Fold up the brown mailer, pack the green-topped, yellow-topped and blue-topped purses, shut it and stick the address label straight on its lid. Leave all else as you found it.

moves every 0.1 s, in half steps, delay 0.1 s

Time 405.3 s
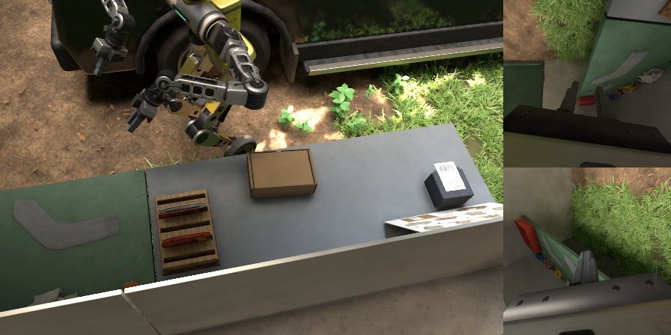C559 R371792521447574460559567545000e369736607 L407795466439571466519472406031e513765482

B493500497
B494500497
B495500498
B496500498
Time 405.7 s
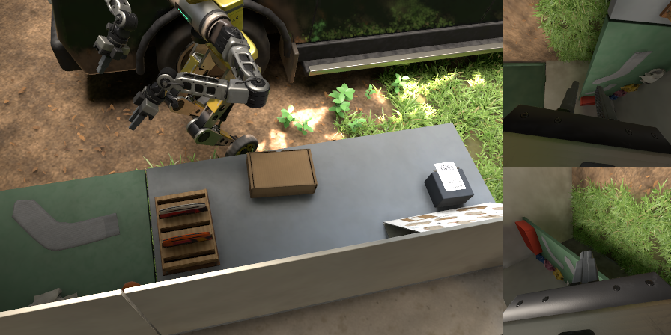C559 R372792524446574460560567544000e371736610 L408795468438571467519472406031e514765483

B496500498
B497500498
hold
B499500500
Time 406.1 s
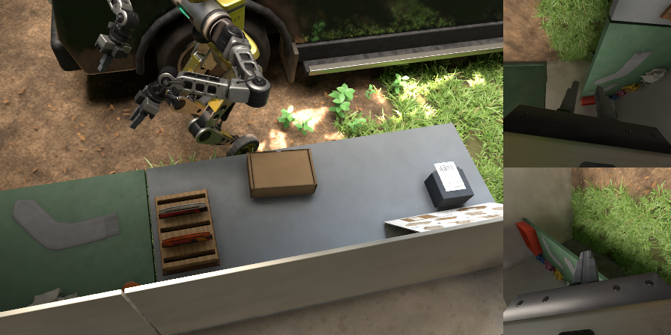C559 R373792525446574460560567544000e372736611 L409795469438571467518472406031e514765484

hold
hold
hold
hold
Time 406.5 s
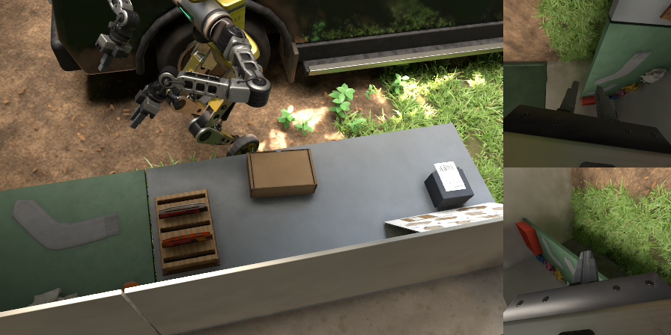C559 R373792525446574460560567544000e373736611 L409795469438571467518472406031e514765484

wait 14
L495540522506500498500
L490580544513498494507
L488598554515498493500
L490596554515498493510
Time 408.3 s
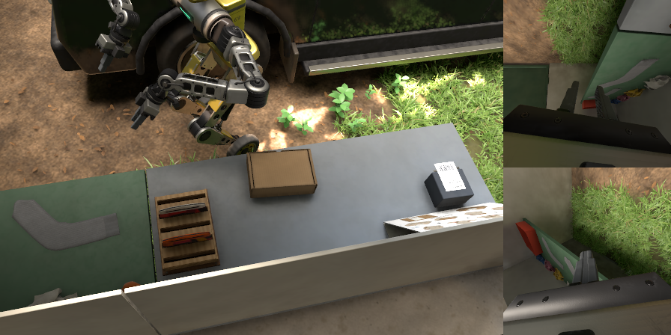C559 R373792525446574460560567544000e373736611 L408803474440574470518476405035e512766483

L496596552512498493500
L501594548511500491506e475512492
L510594541509502492500e481512495
L518594537506504492505
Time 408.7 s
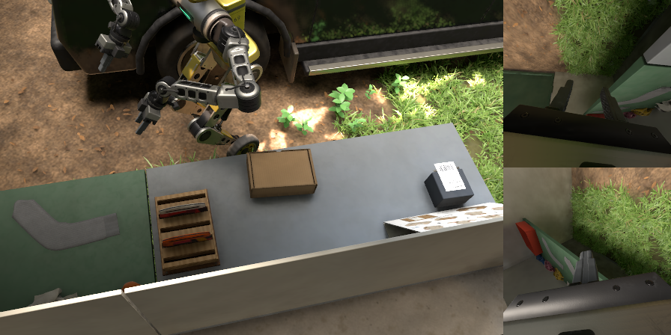C559 R373792525446574460560567544000e373736611 L407824485445580477518484403051e506770482

L528596531502506490500
L534594526500508490505
L542594523500508490500
L548594520497508490500
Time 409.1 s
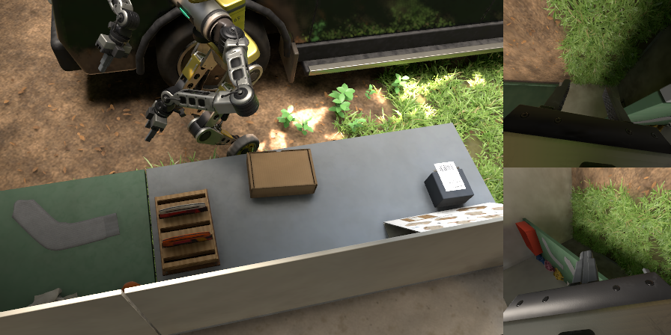C559 R373792525446574460560567544000e373736611 L412845492449584481513486402061e504775481

L551596518497510490500e498526501
L549594519497510490507
L551592518495510488500
L555592520495510488500e504544505
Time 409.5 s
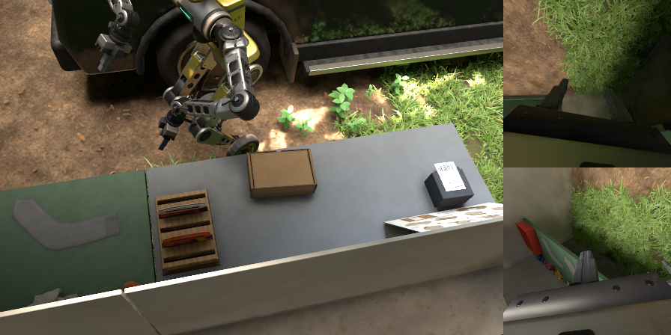C559 R373792525446574460560567544000e373736611 L424868497456588482504482402068e504783481

L559586521497512487500
L563580523497512487508
L569572524497514487500e516534510
L576570526499514486500
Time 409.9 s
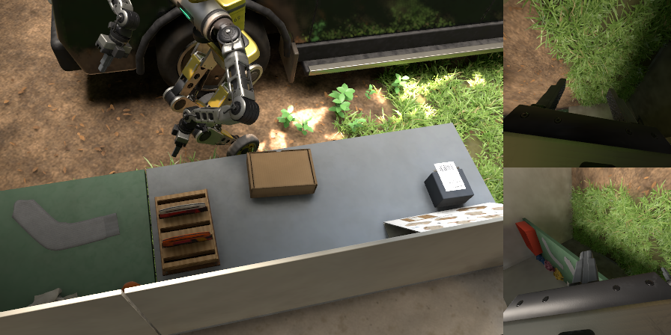C559 R373792525446574460560567544000e373736611 L437887502463591484493480402076e506792483

L581564526499514486500
L583558528499516483507e525522511
L589552530499516483500
L594550529499516483500
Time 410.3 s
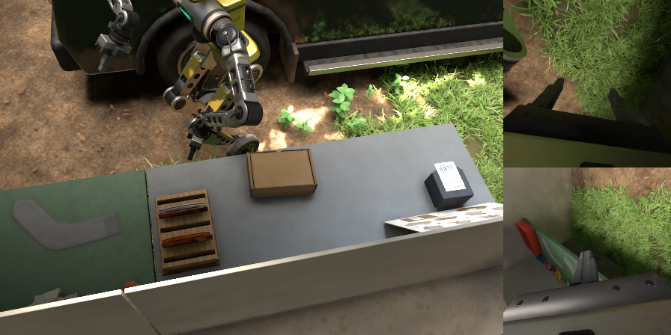C559 R373792525446574460560567544000e373736611 L452899507470595486481480404083e510796484

L595548531499516483500e523518512
L595546531500516482507e521520513
L595546531500516482500
L593546532499518483500
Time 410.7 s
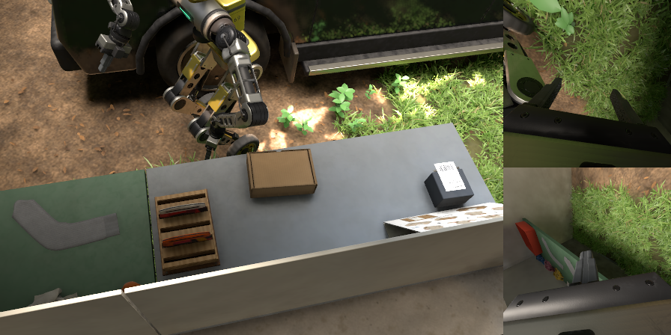C559 R373792525446574460560567544000e373736611 L473909513482598488467483407090e515800487

L594546536500518482500e514528517
L596542538502516483507e514528517
L594540539502516483500
L592538543503516485500
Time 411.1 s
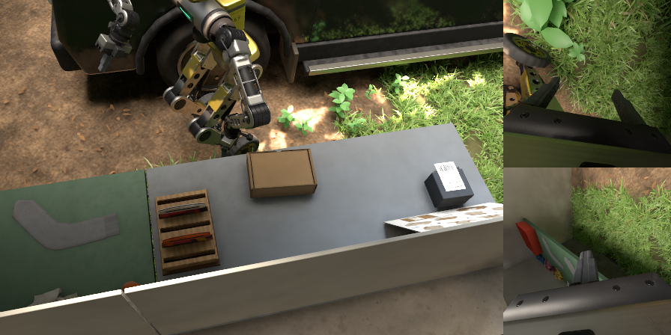C559 R373792525446574460560567544000e373736611 L496920522494599490452489413097e518807491

L592536546504516483500e513532523
L592534549504518483506
L590532550506518485500
L592530552507516486500
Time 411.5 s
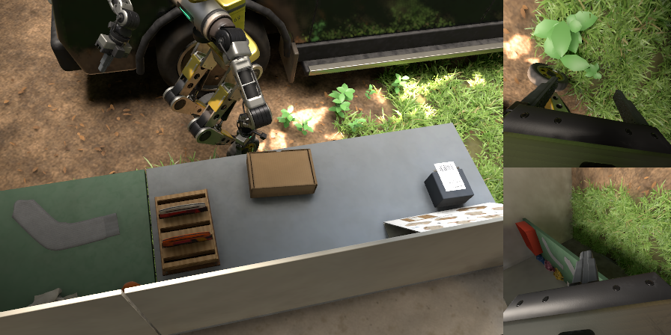C559 R373792525446574460560567544000e373736611 L516928532505600494440498420103e520815497

L591530554507516486500
L590530556509516485507e513538538
L591528554507516484500e510540541
L585526550506516485500
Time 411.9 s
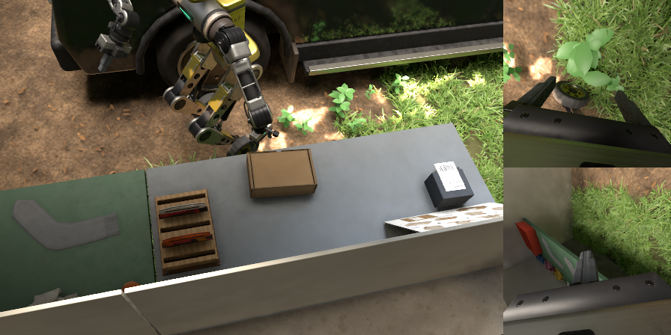C559 R373792525446574460560567544000e373736611 L533934543514599498432507427110e522821502

L552516532504510492500
hold
hold
hold
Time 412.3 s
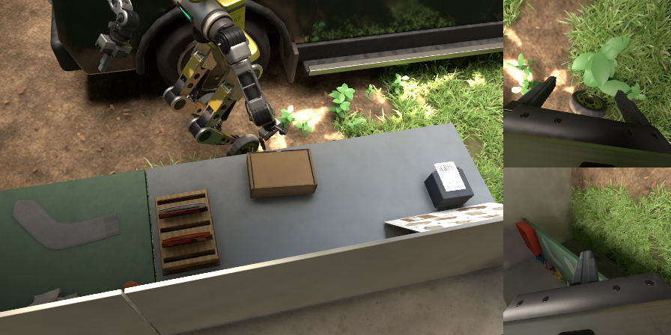C559 R373792525446574460560567544000e373736611 L545938550520598499428514432110e523826508

hold
hold
R500502500 L500502500
R500510500e500510500 L500510500e499510498
R500522500e500522500 L500522500e499522498
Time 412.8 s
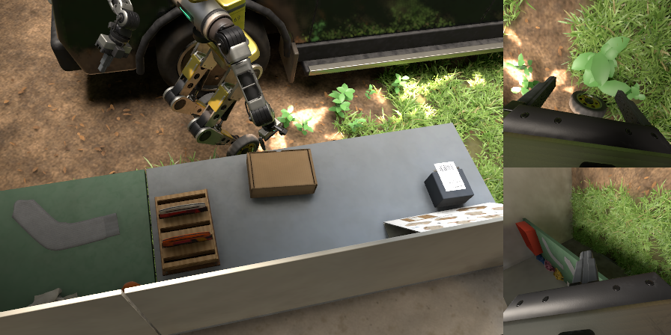C559 R373793525446574460560567544000e373737611 L545939550520598499428514432110e523827508

R500532500e500534500 L500532500e500532497
R500540500e500540500 L500540500e500540500
R500550500e499546498 L500548500e500546503
R500554500e497548497 L500554500e498550507
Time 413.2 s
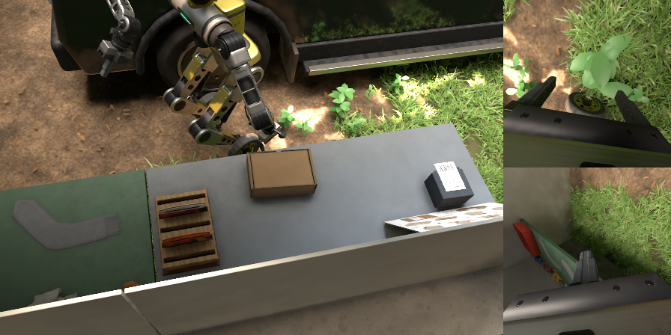C559 R373802525446574460560567544000e372745611 L545948549520598499428514432110e522836508

R500548500e499544498 L501548502e498546504
R500542500e500540500 L500542500e500542500
R500540500e500540500 L500540500e499540498
R500538500e500540500 L500538500e500538497
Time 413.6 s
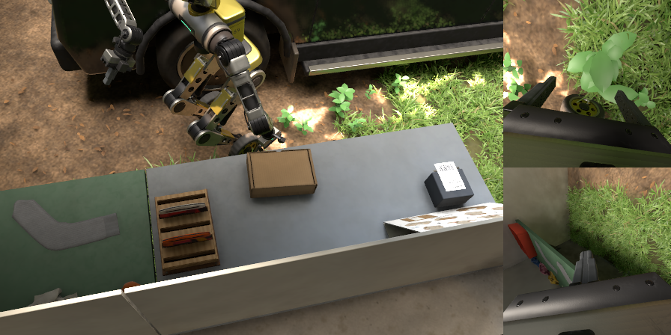C559 R373811525446574460560567544000e372752610 L545956550520598499428514432110e522843509

R500540500e500540500 L500540500e502540499
R500542500e500542500 L500542500e500542500
R500540500e500540500 L500540500e499540498
R500540500e500540500 L500540500e500540500
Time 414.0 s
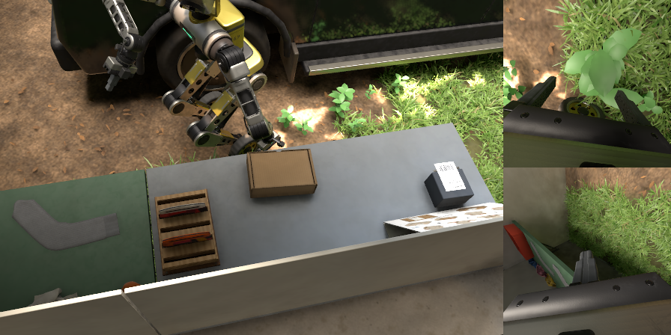C559 R373821525446574460560567544000e372764610 L545966550520598499428514432110e522854509

R500540500e500540500 L500540500e500540500
R500540500e500542500 L500540500e500540500
R500538500e500540500 L500540500e502540499
R500540500e500540500 L500540500e502540499
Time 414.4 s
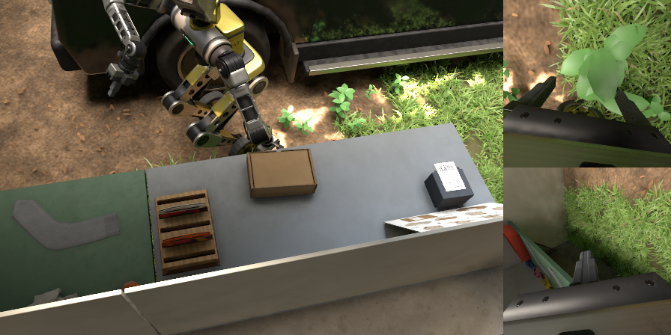C559 R373828525446574460560567544000e372770610 L545974550520598499428514432110e522861509

R500542500e500542500 L500542500e500540500
R500542500e500542500 L499540498e499540498
R500540500e500540500 L498540501e499540498
R500534500e501538502 L500534500e502536496
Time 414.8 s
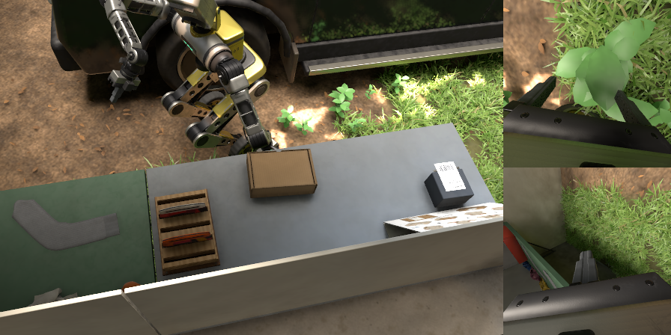C559 R373838525446574460560567544000e372781610 L545984550520598499428514432110e522872509

R500524500e503532503 L501526502e504530492
R502514499e503520503 L501526502503500497500e497524497
hold
hold
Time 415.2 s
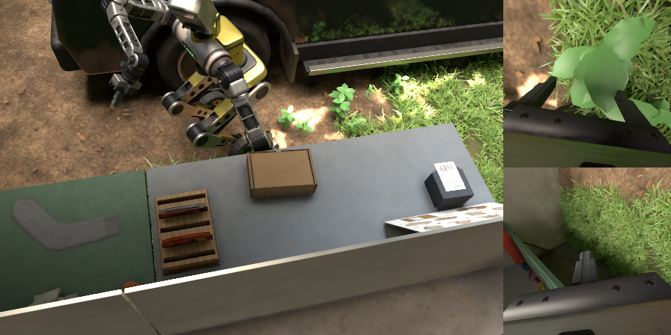C559 R373842525446574460560567544000e373786611 L545985549517598497427510432109e524875507

L501494502
L502470499506498492500
L502462493504492499500
L500472484502484506483
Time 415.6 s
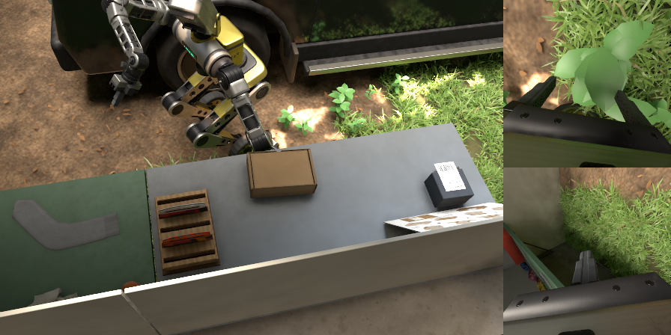C559 R373842525446574460560567544000e373786611 L545981549518598498428512431110e525872505

L498490478500476513500
L497504471500470518460
L497510468498468520460
L496508470498470520474
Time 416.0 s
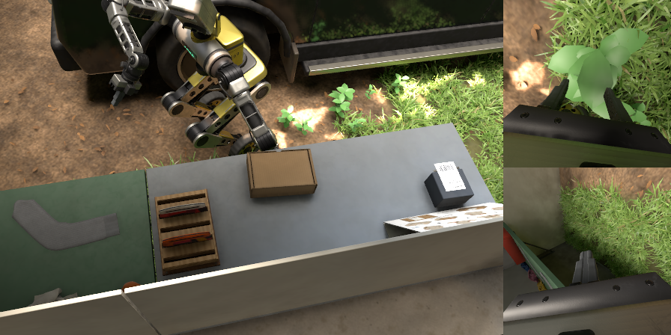C559 R373842525446574460560567544000e373786611 L544980543506600500444504417053e531865504

L498504481499482511500
hold
hold
hold
L500504500
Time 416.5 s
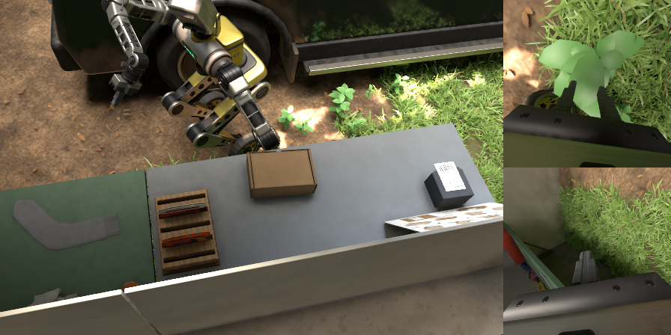C559 R373842525446574460560567544000e373786611 L544980541501600500451501413040e533864504

L500508500
L500510500500498503500
L500512500
L500512503500500500500
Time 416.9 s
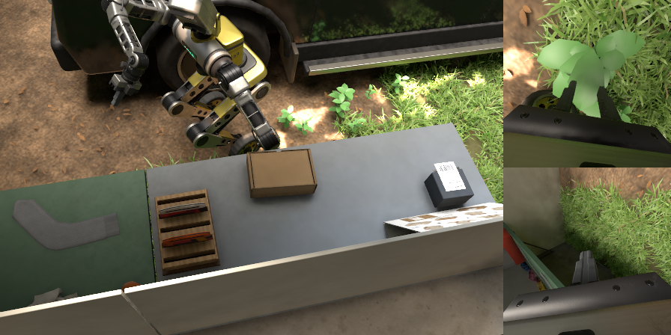C559 R373842525446574460560567544000e373786611 L544982540500600500452500412040e533865505

L498512501
L499512498
L500512500
L500512500
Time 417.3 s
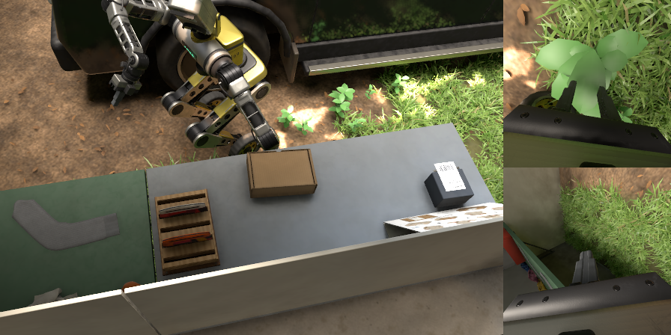C559 R373842525446574460560567544000e373786611 L544984541500600500451500413040e532867506

L500512500
L500512500
L500512500e490512503
L500512500
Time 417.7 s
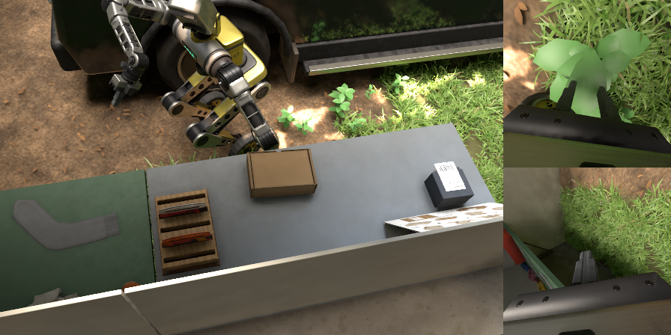C559 R373842525446574460560567544000e373786611 L544987541500600500451500413040e532869507

L499512498
R500500500 L500500500
hold
hold
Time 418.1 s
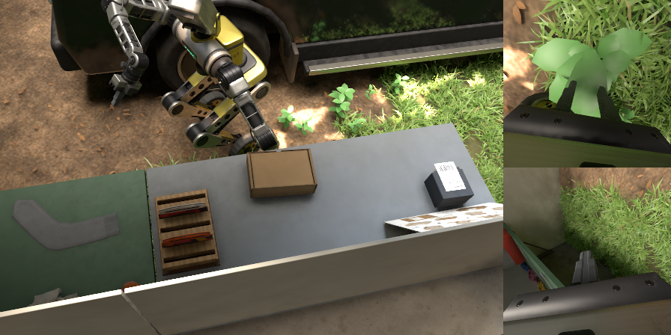C559 R373842525446574460560567544000e373786611 L544987541500600500451500413040e531870508

hold
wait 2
L507506496
L513510494
L522510492
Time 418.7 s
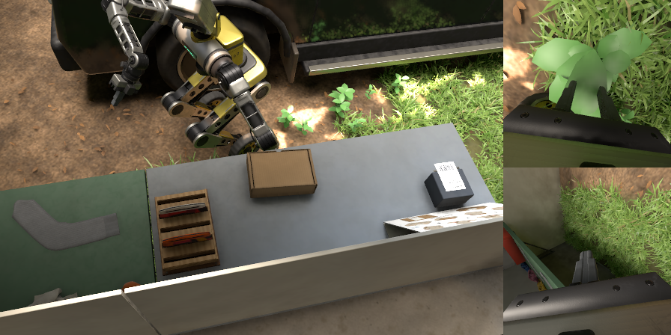C559 R373842525446574460560567544000e373786611 L544988540499600500451500413040e531870508

L526510491
L527508488
L525500490
L524500488
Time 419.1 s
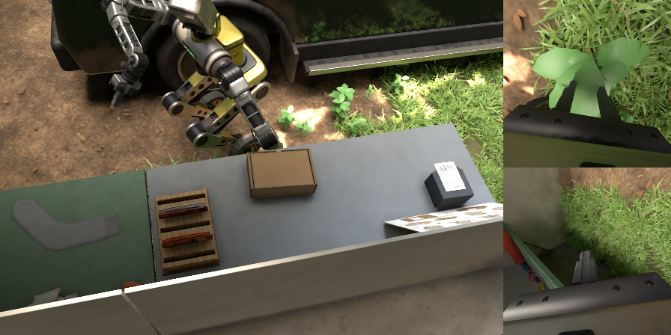C559 R373842525446574460560567544000e373786611 L549989538500600500451500413040e533870509

L524498491
hold
L504500499
hold
